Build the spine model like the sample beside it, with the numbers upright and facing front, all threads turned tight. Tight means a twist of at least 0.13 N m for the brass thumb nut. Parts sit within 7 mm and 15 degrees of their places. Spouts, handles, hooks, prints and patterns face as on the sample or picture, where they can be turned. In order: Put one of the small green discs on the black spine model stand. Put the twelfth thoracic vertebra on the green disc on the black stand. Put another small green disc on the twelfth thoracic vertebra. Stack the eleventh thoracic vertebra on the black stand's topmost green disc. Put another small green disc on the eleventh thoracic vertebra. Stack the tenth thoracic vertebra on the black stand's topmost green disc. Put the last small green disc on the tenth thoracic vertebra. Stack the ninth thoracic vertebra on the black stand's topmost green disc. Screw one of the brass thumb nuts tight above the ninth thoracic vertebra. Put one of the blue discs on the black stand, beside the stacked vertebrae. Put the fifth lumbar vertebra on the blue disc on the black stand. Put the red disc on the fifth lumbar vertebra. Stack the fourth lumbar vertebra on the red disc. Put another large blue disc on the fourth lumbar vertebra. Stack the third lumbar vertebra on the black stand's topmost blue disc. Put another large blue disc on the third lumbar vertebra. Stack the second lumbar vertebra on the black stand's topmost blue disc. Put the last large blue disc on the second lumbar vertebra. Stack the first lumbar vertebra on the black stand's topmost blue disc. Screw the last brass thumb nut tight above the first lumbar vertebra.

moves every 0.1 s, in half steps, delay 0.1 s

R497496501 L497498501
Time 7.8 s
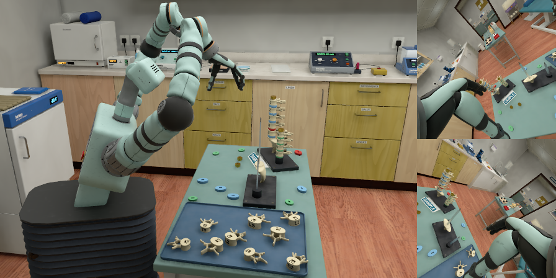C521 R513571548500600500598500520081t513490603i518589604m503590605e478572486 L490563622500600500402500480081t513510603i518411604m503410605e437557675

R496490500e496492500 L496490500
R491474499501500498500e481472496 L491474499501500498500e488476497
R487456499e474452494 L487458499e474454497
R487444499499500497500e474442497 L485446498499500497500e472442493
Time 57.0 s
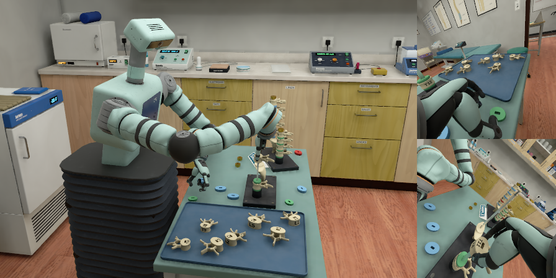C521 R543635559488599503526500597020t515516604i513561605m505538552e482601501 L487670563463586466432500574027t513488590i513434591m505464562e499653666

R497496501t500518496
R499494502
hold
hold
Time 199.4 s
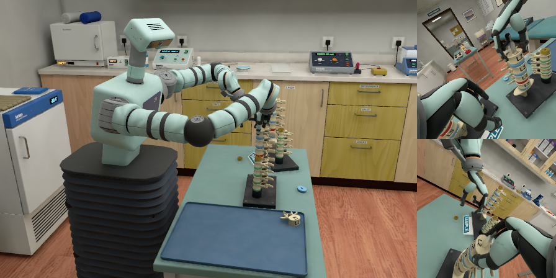C521 R548621586481598510548500588023t513515604i513563605m505538553e492595516 L540628620494597474403500523027t512488604i513433605m506464562e508590711

Rt500505499i500495499 L499484509t500495500i500504500
R498496499502500501500t500499500i500501500 L502470520t500499500i500501500
Rt500499500i500501500 L506448538
Rt500498500i500502500 L508430551
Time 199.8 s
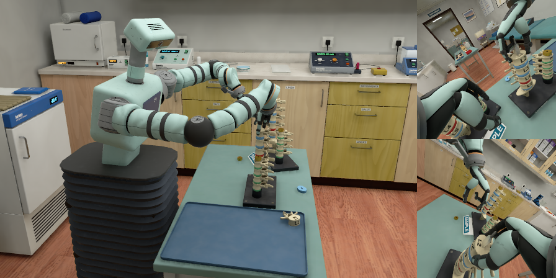C521 R549621586481597511548500588025t513513605i513564605m505538553e492595516 L541622625494597474403501523024t513486604i513435605m506464562e504586715

Rt500498500i500502500 L509430549
R496494500t500496500i500505500m500500501 L508440537
R497482498498500499500m500499505 L505456524
R497466498498502499500t500498500i500503500m500498506 L504472514
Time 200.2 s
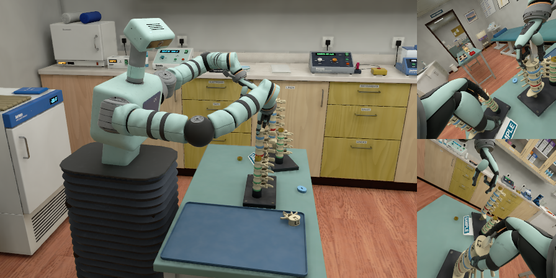C521 R548619586481598510548500588030t513510605i513569605m505537554e492594516 L543609634494596474403500523025t512486604i513434605m506464562e497579720

R493452496500506500500m500499506e499466497 L500486504
R484448495500508500500m500500505 L497494501
R461462503502512501500m500501504
R436482507503516502500
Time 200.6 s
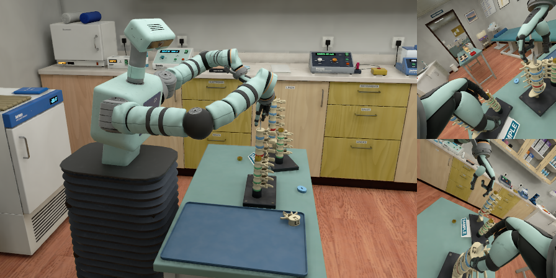C521 R544610587482598512553500585031t513509605i512569605m505536561e490588513 L544608635494596474403500523025t512486604i513434605m506464562e497578720

R411502506502516504500
R397520502502514504500
R404538486502514504500
R420554470502514504500
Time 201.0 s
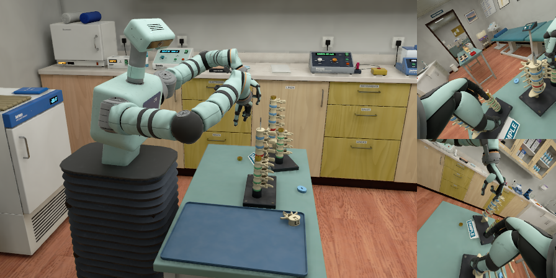C521 R525615586482597515563500577031t513509605i512569605m505537562e481588500 L544608635494596474403500523025t512486604i513434605m506464562e497578720

R442558464502512504500
R462552466501508503500
R479538476501504503500
R488524489
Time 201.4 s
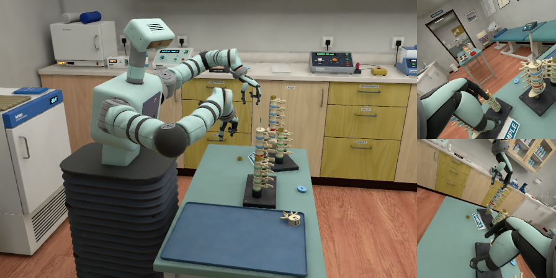C521 R516626580481597518568500573031t513509605i512569605m505537562e472594491 L544608634494597475403500523025t512486604i513434605m506464562e497578720

R496510495
hold
hold
hold
hold
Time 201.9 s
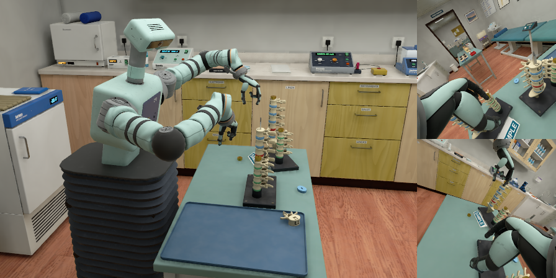C521 R515628579481596518568500573031t513509605i512569605m505537562e472595490 L544608635494597475403500523025t512486604i513434605m506464562e497578720

B500499495
B500495481
R497498498 B499491464
L498496492502500501500 B499488452
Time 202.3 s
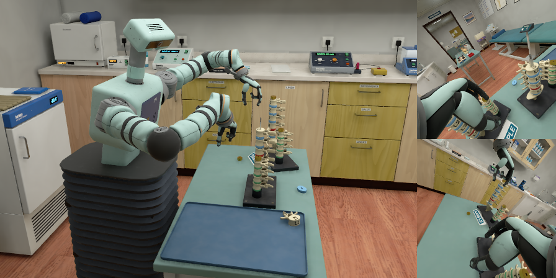C521 R513628572482597519573500569031t513509605i512569605m505537562e464595485 L545608626493596474404500529025t512486604i513434605m506464562e502578713

L495494493 B499488451
B499490460
B499494476
L499498509
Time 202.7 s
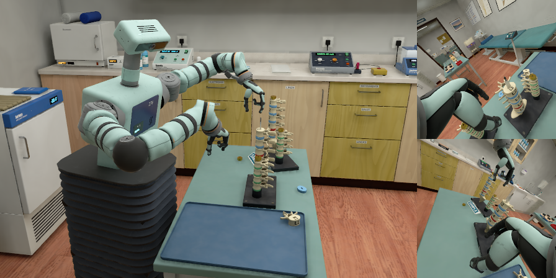C521 R505628555484596522580500560031t513509605i512569605m505537562e447595476 L543607604489597477408500540025t512486604i513434605m506464562e513578698

hold
hold
hold
hold
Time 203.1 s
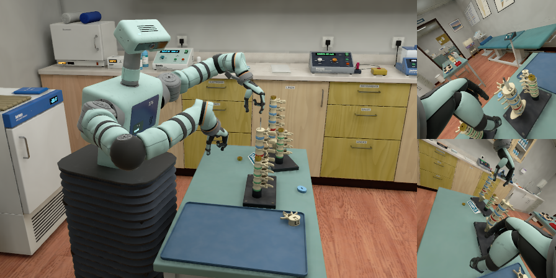C521 R506628556484596521580500560031t513509605i512569605m505537562e447595476 L544608606489597476408500540025t512486604i513434605m506464562e513578698

hold
hold
hold
hold
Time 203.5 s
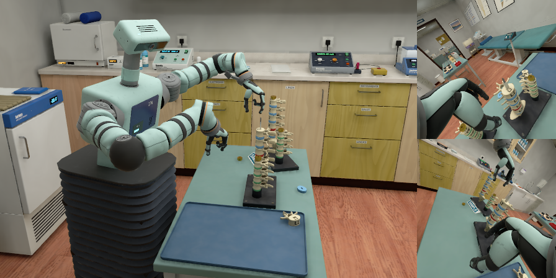C521 R506628556484596521580500560031t513509605i512569605m505537562e447595476 L543608605489597476408500540025t512486604i513434605m506464562e513578698

hold
L515506495501504498500t500506500i500494500
L534520490501510498500t500508500i500493500
L560538480504518498500
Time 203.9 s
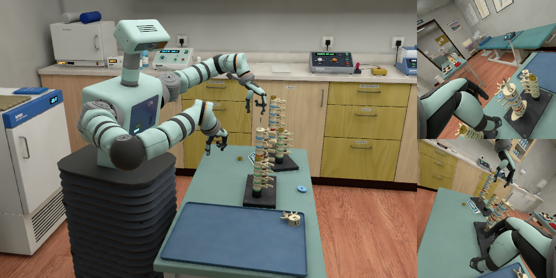C521 R505628556484596521580500560031t513509605i512569605m505537562e447595476 L547610604489597477410500544031t512490605i513430605m506464562e514581697

L584552470505526496500
L593562459506534494500
L589566450507540492500
L580566442507546492500
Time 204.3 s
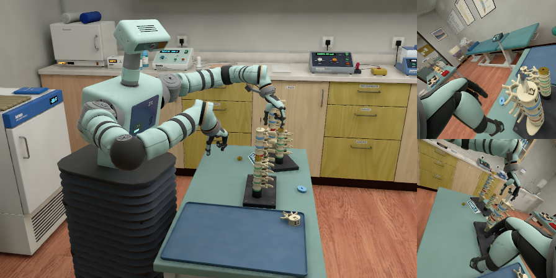C521 R506628556484596521580500560031t513509605i512569605m505537562e447595476 L567624596487598485424499565036t512494604i513427605m506464562e524593684

L573566438508548491500
L562572437508548486500
L552580438507548483500
L542592443506544482500
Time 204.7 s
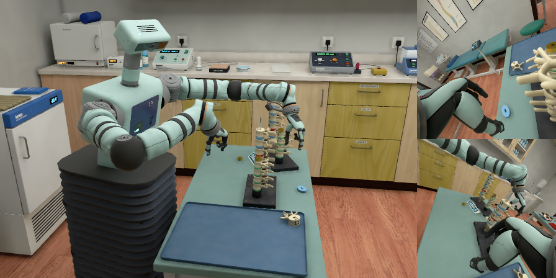C521 R506628556484596521580500560031t513509605i512569605m505537562e447595476 L582641583490599496453499588036t512494604i513427605m506464562e530606662

L532600454506536482500
L518592469504524486500
L507578483503514490500
L501556494501506494500
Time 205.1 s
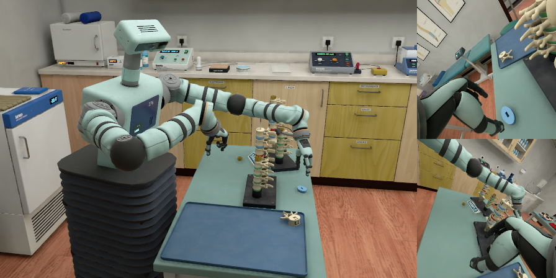C521 R506628556484596521580500560031t513509605i512569605m505537562e447595476 L588662576499600500472499596036t512494604i513427605m506464562e529615647

L498532499
L497512501
hold
hold
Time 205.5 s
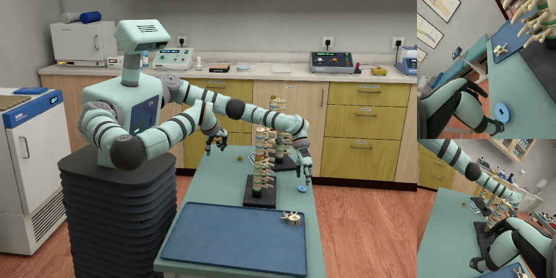C521 R506628556484596521580500560031t513509605i512569605m505537562e447595476 L588666575500600500472500596036t512494604i513427605m506464562e528618646

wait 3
L496496502
hold
hold
L496506502
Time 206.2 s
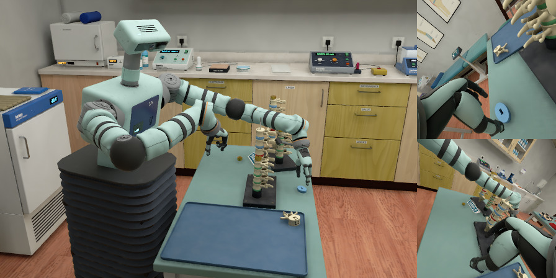C521 R506628556484596521580500560031t513509605i512569605m505537562e447595476 L588666576500600500472500596036t512494604i513427605m506464562e528618646

L496520502500502500500
L497530501
L497536501
L496528500
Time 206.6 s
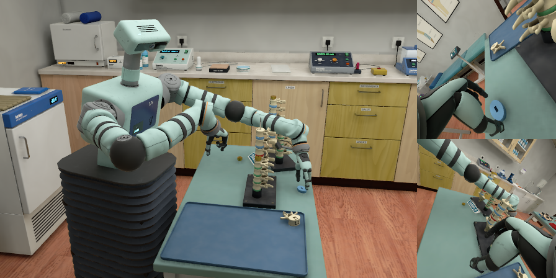C521 R506628556484596521580500560031t513509605i512569605m505537562e447595476 L588673576500600500473500596036t512494604i513427605m506464562e527621643

L496516500
L496506502
hold
hold
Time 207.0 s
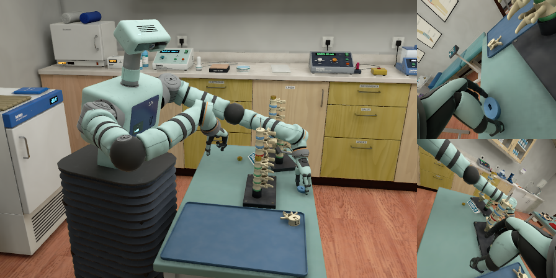C521 R506628556484596521580500560031t513509605i512569605m505537562e447595476 L588676576500600500473500596036t512494604i513427605m506464562e526622643

hold
L497496501t500494500i500506500
L497496501499500502500
hold
Lt500496500i500505500
Lt500496500
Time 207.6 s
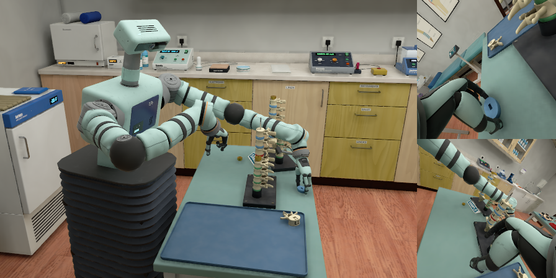C521 R506628556484596521580500560031t513509605i512569605m505537562e447595476 L588676576499600500473500596029t512489604i513433605m506464562e526622642

L496494502
L495478501501500498500t500498500i500503500
L495454501t501491499i501510499m500500498
L491420504501504498500t501484497i501516497m500500497
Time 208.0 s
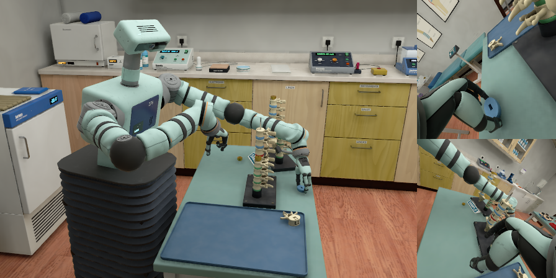C521 R506628556484596521580500560031t513509605i512569605m505537562e447595476 L588673576500600500473500596027t512488605i513435605m506464562e527620644

L484392507500506500500t502483497i502517497e517454531
L477378508498510499500t501481496i502519496m500500497e517444531
L473374510500512500500t501482497i502518496m500500497
L468374511499514502500t501483497
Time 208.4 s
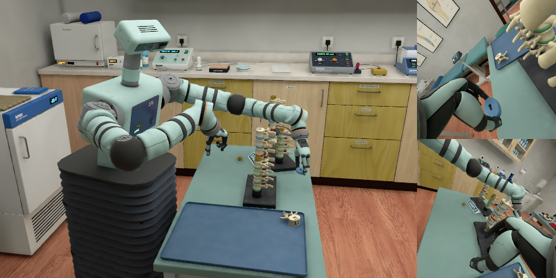C521 R506628556484596521580500560031t513509605i512569605m505537562e447594476 L585650577501600500479500598025t513487604i513436605m506463558e530609653

L460378514499516502500t501484498i502516497m500500497
L449384517499520502500t501486498i502515498
L437390521502522501500t501487498i502513498m500500498
L424398523502524501500t501488498i501512498m500500498
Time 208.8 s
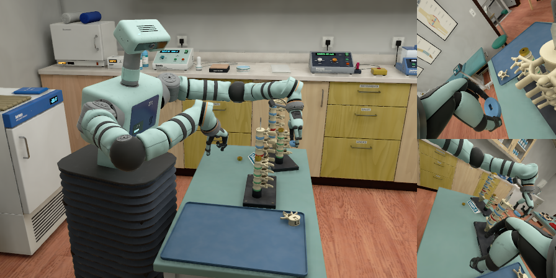C521 R506628556484596521580500560031t513509605i512569605m505537562e447595476 L575625580501600500492500600025t513487605i513436605m506463555e531598660

L414408524499526502500t500490498i500511498
L415418522499526502500t500491499i500510499m500499498
L419432520501522503500i500509499
L431454515501516503500
